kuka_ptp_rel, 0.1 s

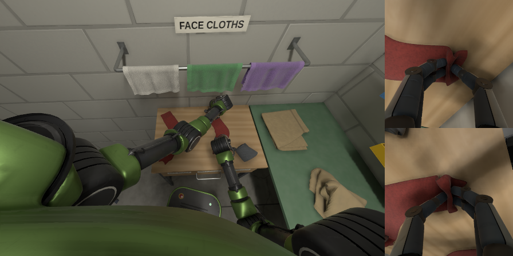R joints -30 -7 108 -28 -72 -134, 440 -69 818, 0 0 -100, -97 24 0, 7, tips 0 -11 145, 12 12 146, -12 13 146. L joints -25 42 39 -40 -68 -102, 687 9 818, 0 1 -100, 75 66 1, 8, tips 0 13 146, 12 -12 147, -12 -13 146. Torso joints 648. Base. Head 14 60. Camera 97 16 1637, 48 12 -87, 24 -97 0

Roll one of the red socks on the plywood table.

R: PTP_REL {A1 0.06, A2 0.01, A3 -0.02, A4 0.03, A5 0.03, A6 -0.05}
R: GRIP(0.0)
R: SET_thumb({thumb_x 0.0, thumb_y 1.2, thumb_z -0.5})
R: SET_index({index_x 0.0, index_y -1.1, index_z -0.4})
R: SET_middle({middle_x 0.0, middle_y -1.1, middle_z -0.4})
L: PTP_REL {A1 -0.02, A2 -0.17, A3 0.31, A4 0.04, A5 -0.12, A6 -0.09}
L: GRIP(0.2)
L: SET_thumb({thumb_x 0.0, thumb_y -1.8, thumb_z -0.1})
L: SET_index({index_x 0.0, index_y 1.8, index_z 0.1})
L: SET_middle({middle_x 0.0, middle_y 1.3, middle_z 0.0})
